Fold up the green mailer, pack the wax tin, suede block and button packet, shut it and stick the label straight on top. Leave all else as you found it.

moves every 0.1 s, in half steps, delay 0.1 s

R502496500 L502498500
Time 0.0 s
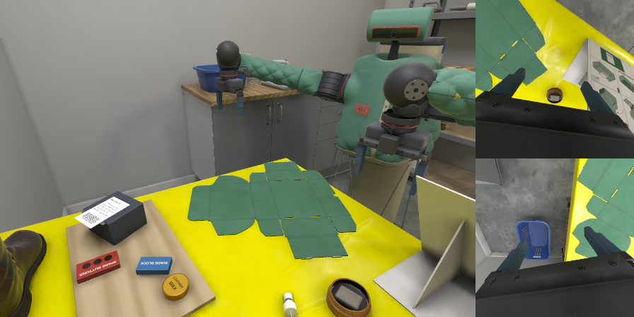C526 R496575503500600500567500426110e500538628 L587582376500600500567500426110e710544353

R502492500 L502494502
R502482500e496486490 L502482502e490490498
R504468502e496470490 L502468500e492474498
R504456502e496458490 L502456500e492460498
R504446502e495452488 L504446502e490456498
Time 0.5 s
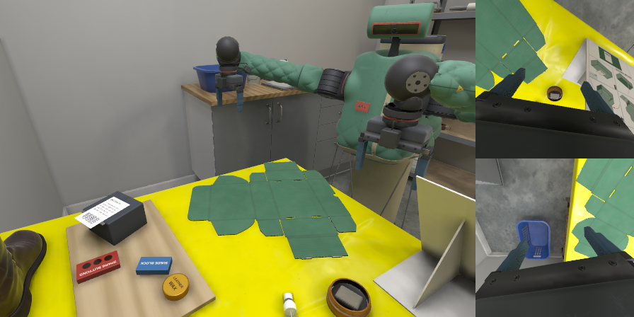C526 R496570503500600500567500426110e500535628 L587577376500600500567500426110e710541353

R502440500e495450488 L502440502e490454500
R502448500e495456488 L502448500e490458498
R502454500e495458488 L502454500e490460498
R502454500e496456490 L502454500e490460498
R502452500e496454490 L502454502e490460498
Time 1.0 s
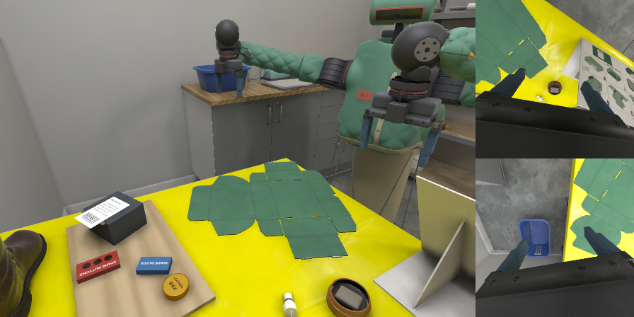C526 R496556503500600500567500426110e500523628 L587564376500600500567500426110e710529353

R502452502e496456490 L504454502e490460498
R504452502e496456490 L504454500e490458498
R504452500e495454488 L502452500e490456498
R502460500e495456488 L502460500e490460498
R502470500e496466490 L502472500e490470498
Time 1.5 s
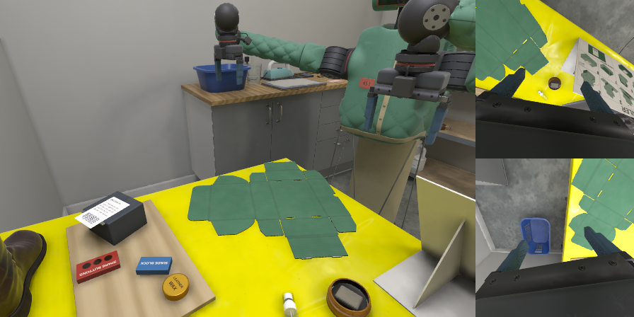C526 R496544503500600500567500426110e500510628 L587552376500600500567500426110e710516353

Re496484490 L502486500
hold
hold
hold
L504496502
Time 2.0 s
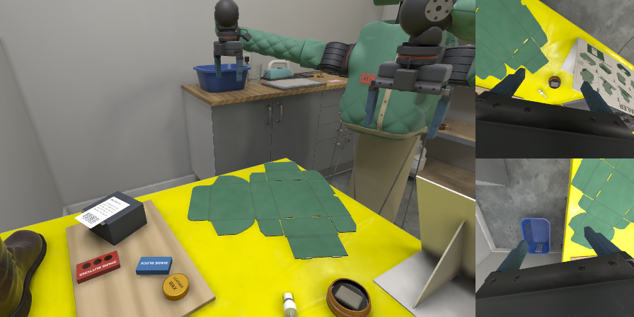C526 R496542503500600500567500426110e500506628 L587550376500600500567500426110e710512353

hold
B496507497
B488519490
B480532484
B475540480
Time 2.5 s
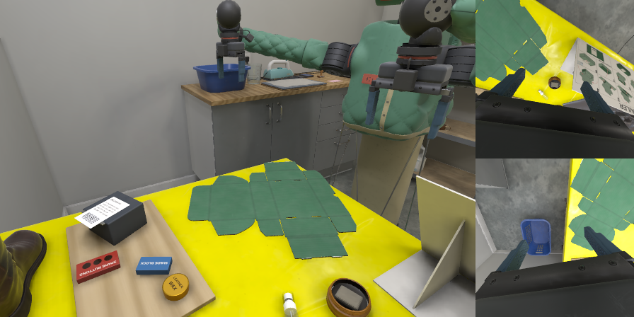C526 R502543506501600500565499424110e511506631 L590550376501600500565499424110e715512350

B474543479
B475540480
B480532484
B489518491
hold
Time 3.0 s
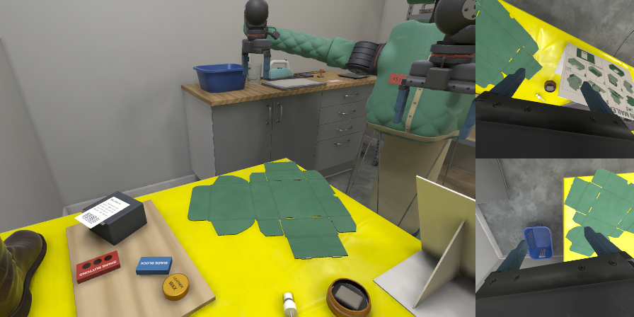C526 R522541510500600500560500420110e534506634 L602549374500600500560500420110e721512342

hold
hold
hold
hold
hold
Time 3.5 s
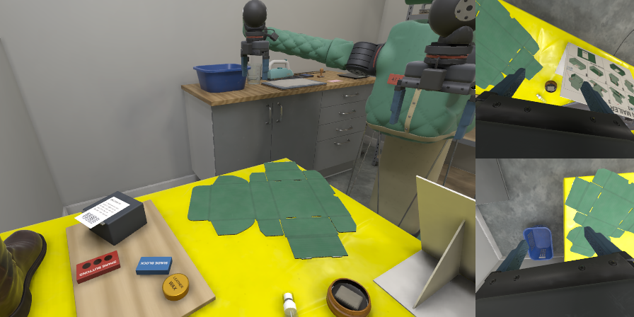C526 R521542510500600500560500420110e537506635 L601549375500600500560500420110e722512342

hold
hold
hold
hold
R512508491500488500460 L496512510500504500460
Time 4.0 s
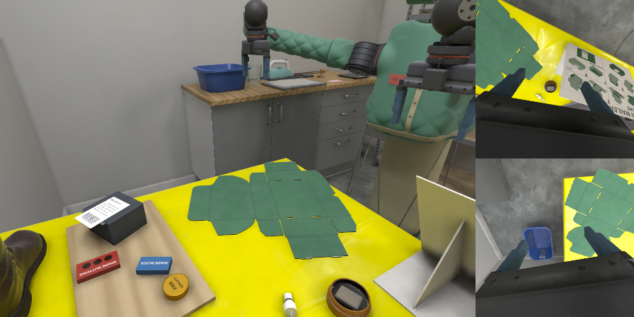C526 R521542510500600500560500420110e537506634 L601550375500600500560500420110e722512342

R519526479500472500460 L487530519500508500460
R528550463500452500460 L469558531500514500460
R536566450500434500473 L456578542500520500473
R543576442500426500500e471514441 L448592552500522500500e430534501
R545578442500422500500e471514437 L446596554500524502500e424534505
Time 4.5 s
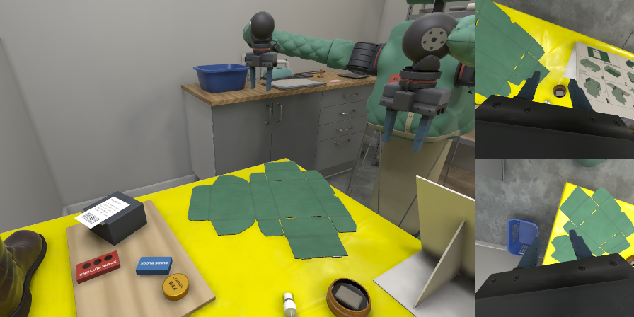C526 R527555501500600500587500451056e533508628 L593564383501600500550500413056e714517341

R547576444498422500500e473518433 L449592556500524502500e422540508
R547578444498422500500e473524429 L451592556500524502500e420546510
R547578442498422500500e473528425 L449594556500524502500e419548514
R545576442500424500500e474526419 L448594554500524500500e417548516
R545578442500422500500 L449596556500524500500e415552520
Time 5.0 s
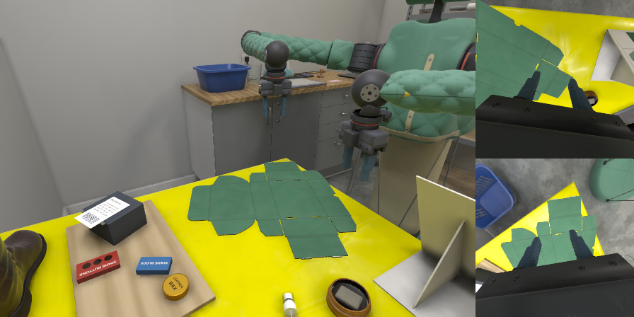C526 R539577485500600500598500522056e526513612 L579590398500600500529500404056e695526344

R543578442498422500500 L448592554500522502500e421552526
R545578442498422500500 L450592552500522502500e423556528
R547578442498422500500 L454584548500522502500e427554529
R545578442500422500500 L466562538500516502500e443538525
R545576442500422500500 L479538523500510502500
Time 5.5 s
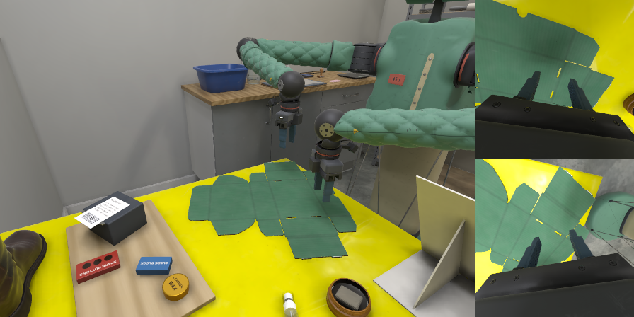C526 R551602467501600500552499586056e520522587 L564617413500600500507500400056e673540352

R545576442498424500500 L493518512
R542572446498430500500 L500504504500502500500
R532552458498446502500
R523534473498462502500e502520450
R511516487500482500500
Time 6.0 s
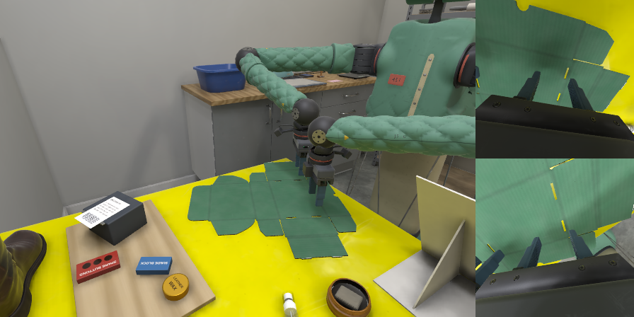C526 R560618455500600500500500600056e519531571 L563619414500600500505500400056e670541353

hold
R502498502498500500500
hold
R502496502500500500500
hold
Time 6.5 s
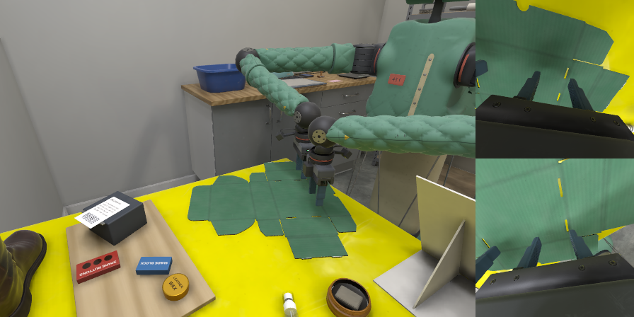C526 R561619454500600500495500600056e519531569 L563619414500600500505500400056e671541353

hold
R502496500 L502496500
R504494500 L504494500
hold
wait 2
R500508502 L500506502
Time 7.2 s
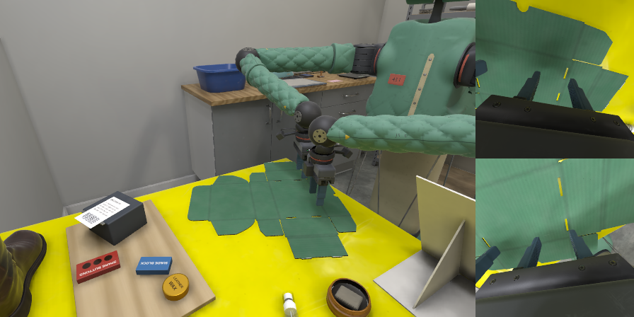C526 R561619454500600500495500600056e519531569 L563619414500600500505500400056e671541352

R500520502 L500518502
R500538500 L500538502
R500550500 L500550500
R500550502 L502552500
R500540500e501522486 L502540500
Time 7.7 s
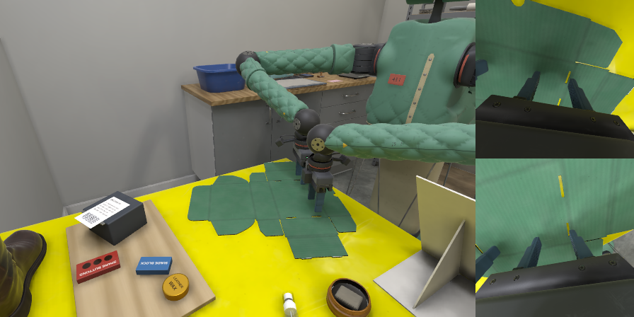C526 R561627454500600500495500600056e519536568 L563627414500600500505500400056e670546353

R502522500 L502522502
R500516502500498502500 L502516504500498500500
R492516508500494500500 L501516512500492500500
R479516517500484500500 L499516522500484500500
R453516532500472500500 L494516542500472500500e473518515
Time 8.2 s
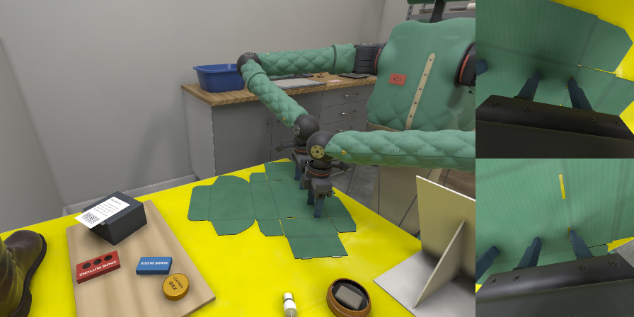C526 R560630455500600500494500600055e519537567 L563630415499600500507500400054e669548354

R434516545500462500500 L491516560500462500500e461518522
R422516554500458500500 L487516573500454500500e455522526
R502500498500498500500 L500498492500506500500
hold
hold
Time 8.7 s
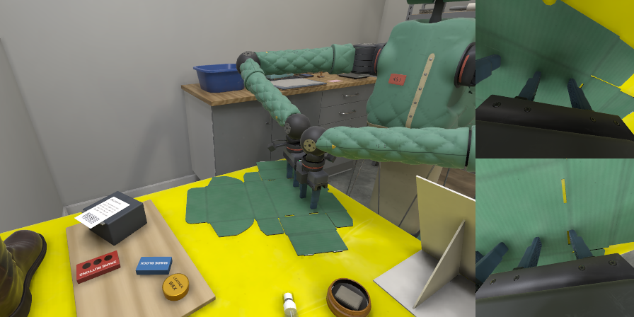C526 R554630459500600500481500598056e519536573 L561630423500600500525500403056e665549356

hold
hold
R502504504 L504504502
R502508502 L504508502
R498508504500498500500 L504508504500498500500
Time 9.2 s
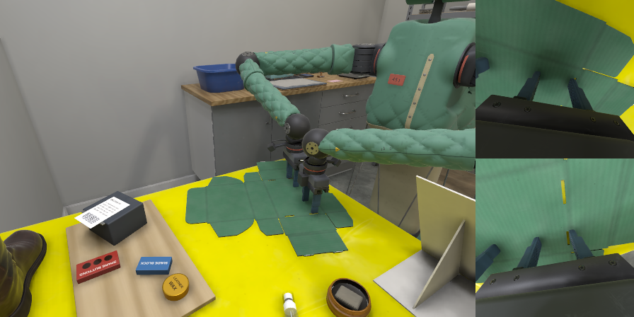C526 R554630459500600500481500598056e519536573 L561630420500600500520500402056e666549355

R492508508500494500500 L502508510500494500500
R483508513500488500500 L501508518500488500500
R473508519500482500500 L499508524500484498500
R463508524500478500500 L496508534500478498500
R455508528500474500500 L492508542500472500500
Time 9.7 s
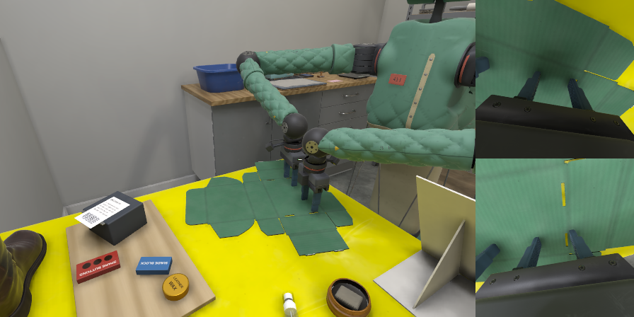C526 R551630461500600500471500596056e519536578 L561630423500600500529500404055e664550357

R451508530500472500500e501500528 L490508548500470500500
R449508530500470500500e501498528 L490508548500468500500
R447508528500468500500e501498528 L490508548500468500500
R449508526500468500500 L490508550500468500500
R447508526500468500500 L488508553500468500500
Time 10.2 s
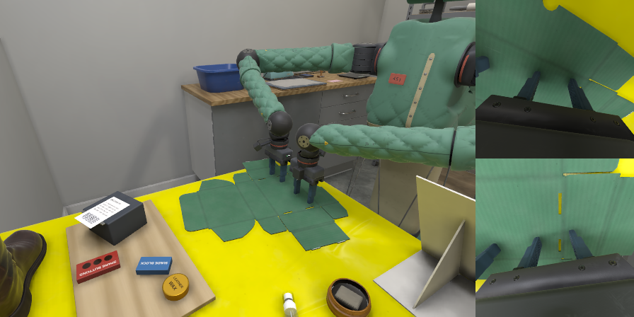C526 R540630468500600500449500586055e519533585 L558630433500600500552500414056e658552360

R502498498500498500500 L505498486500510500500
R502498498
hold
hold
hold
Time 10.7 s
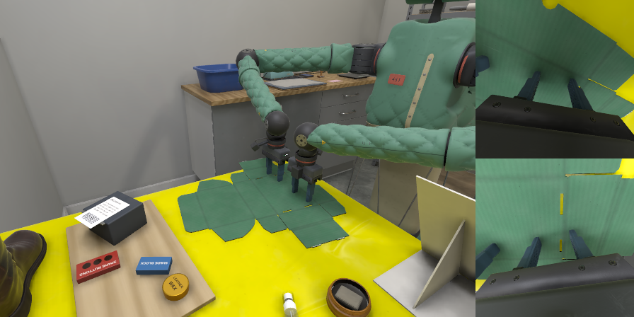C526 R539630468500600500448500585056e520533586 L557630434500600500553500415056e658553361

R502500500 L504502502
R502504500 L502504502
R498504502500498502500 L502504506500498500500
R492504502500494500500 L500504510500494500500
R482504507500488500500 L499504520500488500500
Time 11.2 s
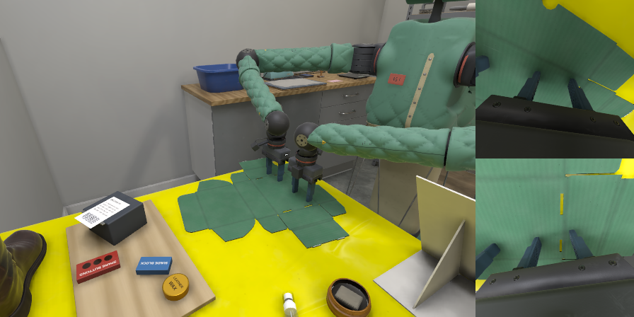C526 R539630468500600500447500585056e519533586 L558630434500600500554500416055e658553361

R472504511500482502500 L497504528500482500500e479510515
R467504514500476500500 L494504534500478500500e473512519
R463504516500474500500 L492504536500476500500e471516521
R461504514500474502500 L490504539500474500500e469518523
R463504514500474500500 L490504539500474500500e469514523
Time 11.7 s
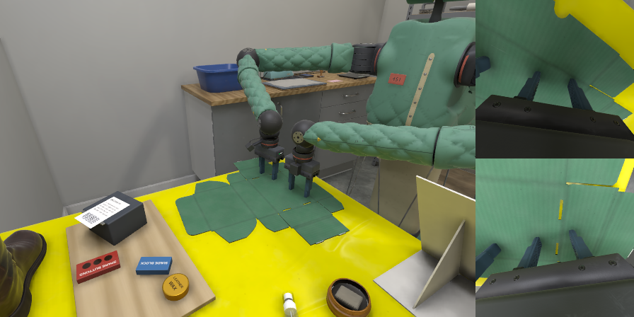C526 R531630471500600500432500573056e520533590 L556630442500600500569500428055e652555365

R462504512500474500500 L490504539500474500500
R464504510500474502500 L490504539502474500500
R464504508500472502500 L490504539502472500500
R464504510500474500500 L488504537500474500500
R466504508500476500500 L488504539500474500500
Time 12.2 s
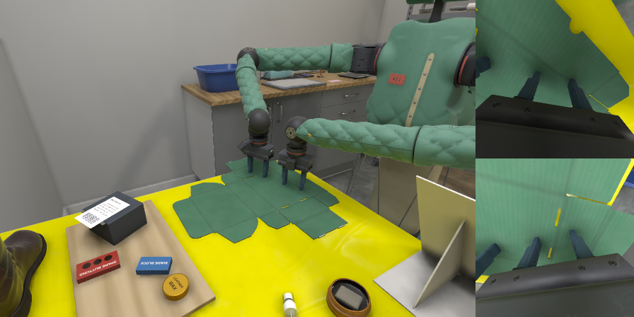C526 R521630474500600500416500554055e520532594 L552630452500600500585500447055e645557370

R468504507500476502500e498500494 L488504539500474500500
R474504505500480500500 L491504530500480500500
R482504503500486500500 L495504522500488500500
L498504510500494500500
L500504504
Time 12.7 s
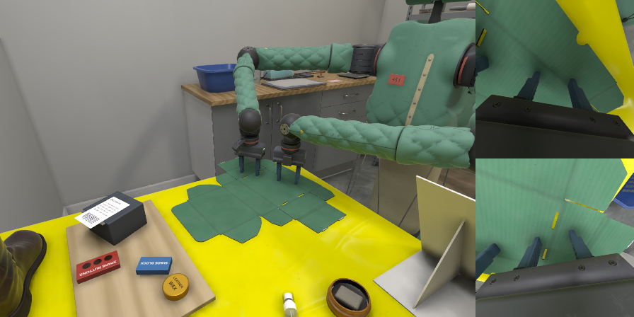C526 R515630476500600500408500540055e521532594 L550630459500600499593500462056e641559374

hold
L502504502
R500500500 L502502502e496500504
R500482500 L502484502
R498464498 L500466496502502500500
R488464495498510500500 L494464460502512502500
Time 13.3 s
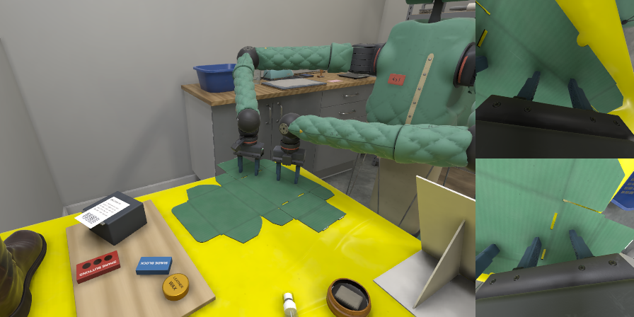C526 R513630476500600500408500539056e521531595 L549630460500600500593500463056e641558374

R469476489496522498500 L488476420502522504500
R451486484496532494500 L481488389504530506500e539488468
R437488483496540494500 L474490375504536506500
R429488483496544494500 L472488369504538506500
R431492483496542494500e495510474 L476490375504538506500
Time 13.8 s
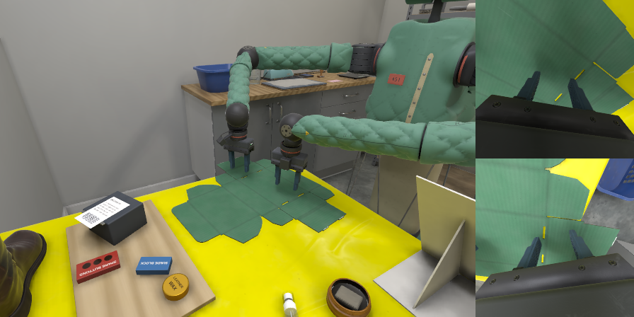C526 R503624473503600497419504559056e521530595 L544624438497600503583504444056e650553366

R439504487496538494500e497514468 L476490371504538506500
R455518488496530496500e497522470 L477498381504534506500
R478528493498518498500e497528470 L484522417502524506500
R494528496e497526472 L492542456500514504500
R502516496e497518478 L497536486e487520513
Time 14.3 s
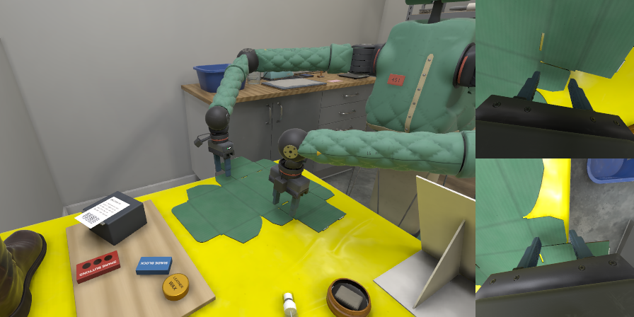C526 R489627470507599492441510580056e520533591 L537625407494599509561510422056e659554360

R506508496e499514480 L498520500
R510500492e497510476 L494504510
R512502489e499512474 L495504514
R510500490e497512476 L495502512
R508498492 L494500510
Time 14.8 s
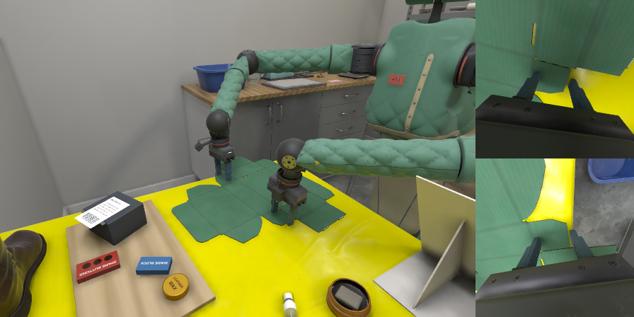C526 R490630468506600492441510580056e520535589 L536630406494600507559509420056e658555361

R508488494 L500490510
R508474494 L499476512
R512460489 L495460514
R517452485 L491450518
R521452477 L487450525e473486515
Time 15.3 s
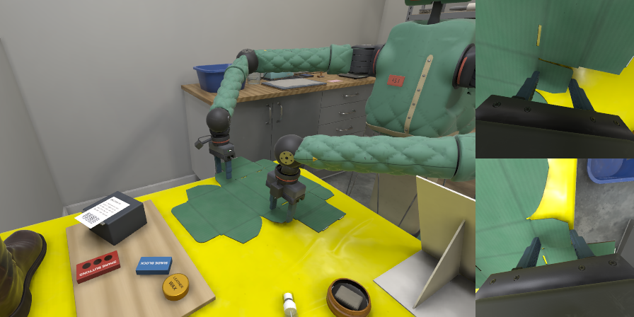C526 R490626468505600493441509580059e520533589 L535626407494600507560509420059e657554361

R521458477 L485458527e475486515
R504476498496500496500 L502476504504502504500
R483500525494500496500 L523502475506500504500
R474524535494500496500 L530524463506500504500
R479542533496500496500e500532504 L527542471504500504500
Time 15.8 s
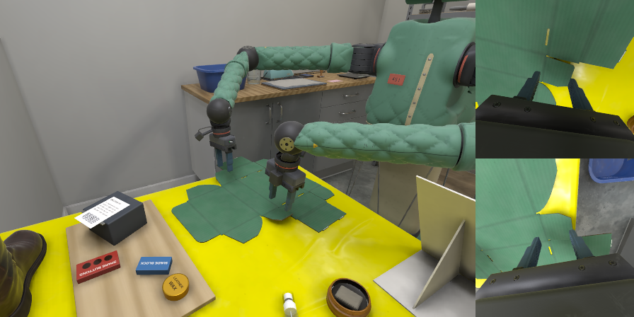C526 R490619467507599491441511580056e520530591 L535619407493599509559511420056e658550360

R491552518498500498500e500532492 L515552485
R502544502e497528474 L502546500
R513522485e497518468 L491522514502500500500
R521498475498500500500e496508466 L485498523
R519484477494500498500 L485488525504500506500
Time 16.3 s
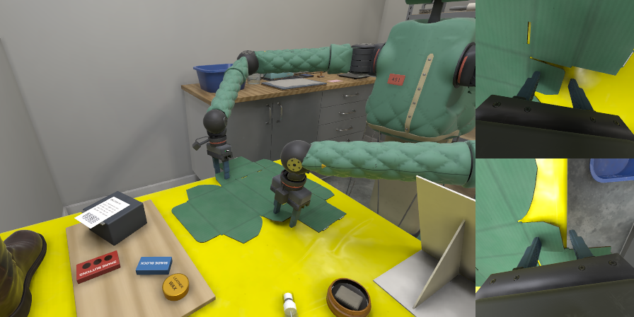C526 R488630470508599489441514580056e520535592 L537630404492599511559514420056e661556359

R521472475490498492500 L489478519510500510500
R527456471485498489500 L493464512515500511500
R532440464481498489500 L493454514515500511500
R538424456475498485500 L491450522519500515500
R532450464475498481500 L483456531525500519500
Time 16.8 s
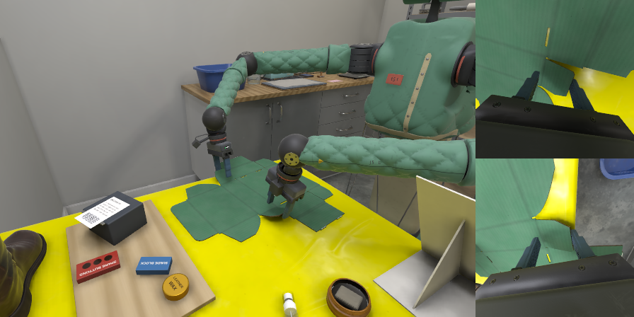C526 R491624466514597481443523579057e520535594 L533623410485597519558524422056e662557359

R526468465477500481500e500526492 L470468537523500517500e490526510
R528480461481500485500e497520476 L462478546517500513500
R536490452486500491500 L462492550512500509500
R540502452492500494500 L468504546508500506500
R538518458496500496500 L476520539504500504500
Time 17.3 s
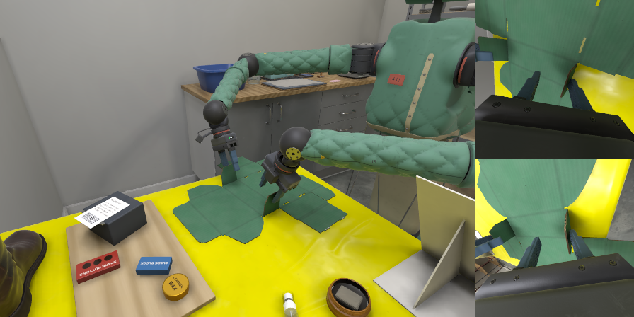C526 R499616455526590464447545572056e521539594 L525616420473590536553545428056e661561361

R530530465 L480530535
R521534475e498524462 L483536525
R513532485e498520466 L489532517
R510520494 L496520510
R504502500 L502500500
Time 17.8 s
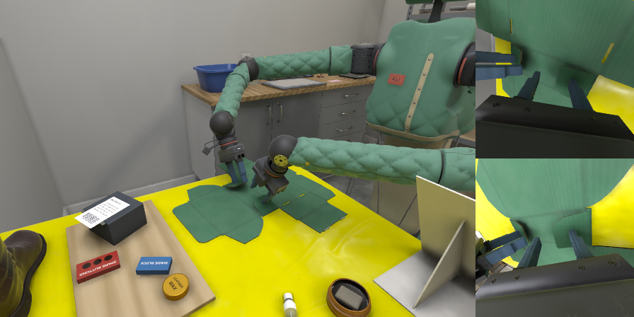C526 R505624447528588463448547571056e520543587 L520624428472588538553547429056e655567366

R495472512506500506500 L513474487494500496500
R483448531515500511500 L529450471488500491500e494456490
R479456571525500521500 L564456457475500481500e505438480
R487484607535500526500e501450528 L602484455465500474500e515442477
R521498619531500523500e506462546 L624498488469500475500e529458475
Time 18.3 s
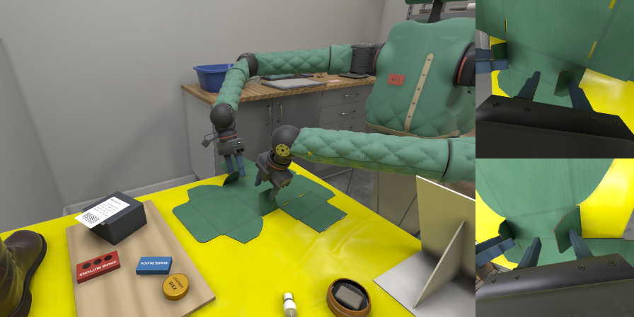C526 R502618454520594472444535575056e520536590 L526619423479594528556535425056e656558363

R561500615523500517500e511476560 L627500528477500483500e535476476
R579502611514500509500e515492573 L628502544487500489500e543492476
R581500610508500506500e520498581 L630500546494500492500
R579502607e526504583 L626504546
R577506599504500500500e526506581 L618506547498502498500
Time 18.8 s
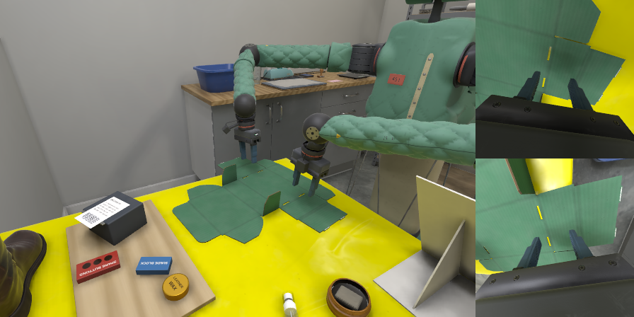C526 R516619485506599490441512580056e525529612 L559619427492599510559512420056e669550354

R563512573504500500500 L592514540
R542508540 L553508530500500498500
R525510521 L529512517
hold
hold
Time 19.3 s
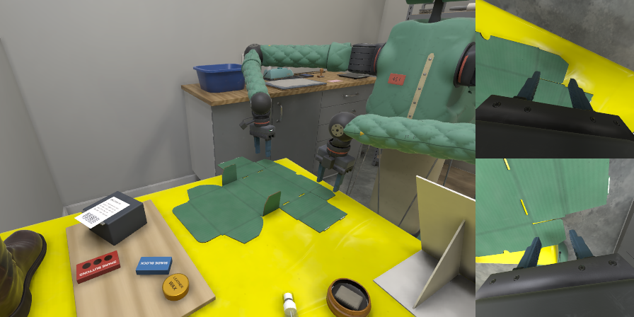C526 R530622501506599492441510580056e530530627 L579622436493599508559511420056e678552351

hold
R504508500 L504508500
R506520498 L504522500
R506532498500498500500 L504534500
R506536498 L504536502
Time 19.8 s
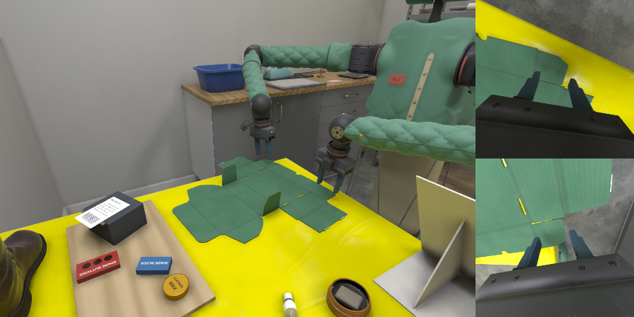C526 R531624501506599492441510580056e530531626 L579624436494599508559511420056e678553351

R506528498 L502528502
R506514496 L500516504500500500500
R510504492e491500476 L496504510
R511498487 L493502514
R510496490 L495500512
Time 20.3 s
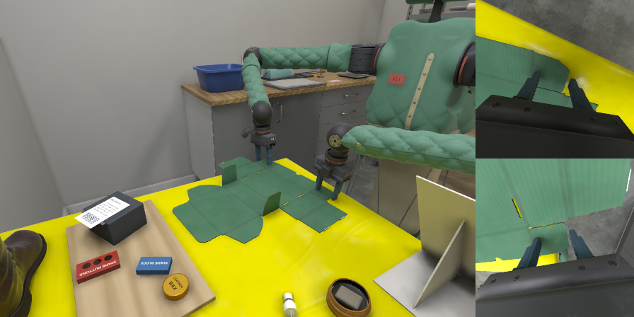C526 R532631500506599492440510580056e529533624 L579630437494600508559510420057e677557352

R506494494 L496498508
R506482496 L496488508
R508470494 L496474508502500502500
R514460489 L495460512e486484503
R515454483 L493454516e480480505
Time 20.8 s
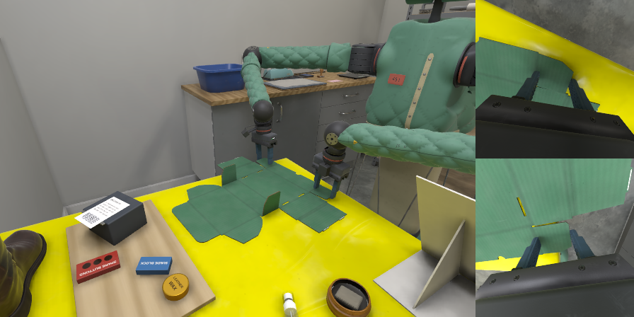C526 R532628499506600493441509580059e528532623 L578628438495600507559509420059e675556352

R521454477 L487454525504500502507
R521460479 L485460525
R504476500496500496500 L502476502504500504500
R479496527494500496500 L525496471504500504500
R474522539494500496500e513508531 L532522462504500504500
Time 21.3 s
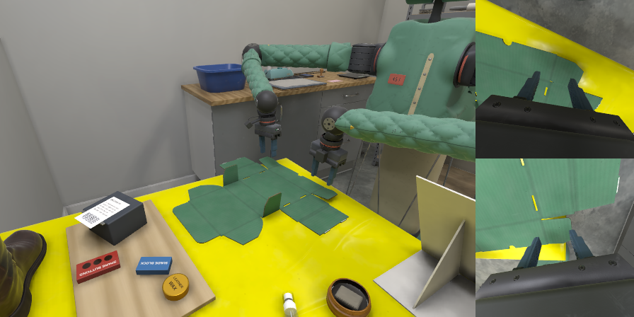C526 R535618496506599492440510580056e528529622 L576619441494599508560510420056e673551353

R479544533e505516522 L529544469504500504500
R491550514498500498500e500524498 L515552483
R502546500e491518478 L500546498
R511524485e487510471 L489522515e488518505
R519500477 L485500525e467506514
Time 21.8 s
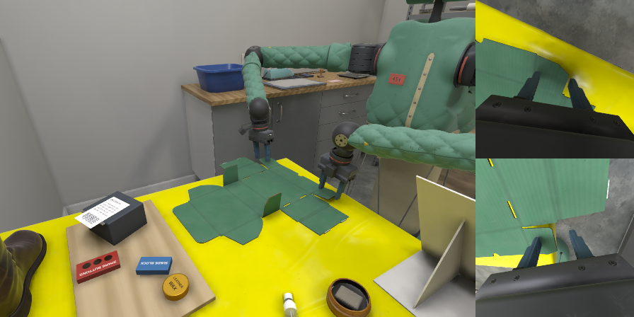C526 R530629502509599489441514579056e531533628 L580629435492599511559514421056e682557350

R519482477496500498500 L485488525504500506500e478502509
R515474483490500494500 L489476517510500508500
R517462483486500491500 L491462514515500511500
R521458479485500489500 L487458521517500513500
R525458473479500485500 L483458529521500517500
